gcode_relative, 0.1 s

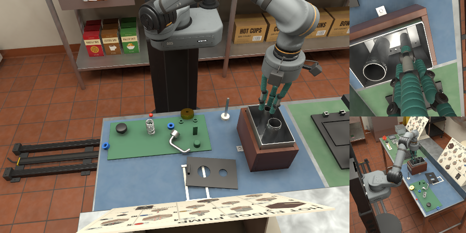R 526 261 953, 0 0 -100, -90 -43 0, 25. Base. Camera 1081 -63 1571, -66 3 -75, 8 100 -3

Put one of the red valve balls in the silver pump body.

G91 G1 X-1.3 Y-3.5 Z5.8 A0.0 B0.0 C0.2 S25.4
